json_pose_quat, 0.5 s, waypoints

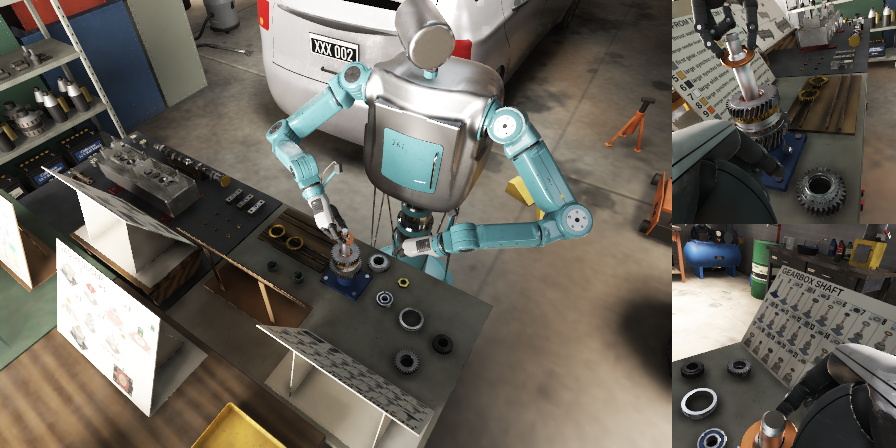R 456 -40 233, -25 46 -85, 88 48 0, 20, tips 15 22 124, 15 69 125, 6 45 63. L 333 121 132, -35 -29 -89, -64 77 0, 59, tips 15 5 125, 15 -95 127, 6 -44 74. Base. Camera 1075 396 1105, -54 -40 -74, -56 83 -4
{"right": {"position": [0.456, -0.040, 0.233], "rotation": [0.236, -0.490, -0.828, -0.140], "gripper": 0.020, "thumb": [0.015, 0.022, 0.124], "index": [0.015, 0.069, 0.125], "middle": [0.006, 0.045, 0.063]}, "left": {"position": [0.333, 0.121, 0.132], "rotation": [0.221, 0.331, -0.914, 0.081], "gripper": 0.059, "thumb": [0.015, 0.005, 0.125], "index": [0.015, -0.095, 0.127], "middle": [0.006, -0.044, 0.074]}, "base": [0.000, 0.000, 0.000]}

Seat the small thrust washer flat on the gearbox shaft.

{"right": {"position": [0.456, -0.040, 0.227], "rotation": [0.236, -0.489, -0.828, -0.139], "gripper": 0.005, "thumb": [0.017, 0.048, 0.117], "index": [0.019, 0.045, 0.117]}, "left": {"position": [0.333, 0.122, 0.132], "index": [0.015, -0.098, 0.125]}}
